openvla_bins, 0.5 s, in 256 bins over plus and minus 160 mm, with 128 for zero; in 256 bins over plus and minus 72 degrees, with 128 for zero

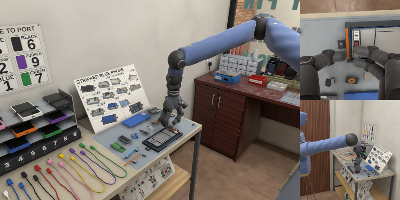R 116 134 1126, 0 91 42, -76 27 -59, 14, tips 0 -19 159, 15 17 160, -15 17 160. Base. Camera 636, -1 -91 -42

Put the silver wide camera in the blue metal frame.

175 122 155 129 105 117 22 128 128 128 128 128 128 128 128 128 128 128 128
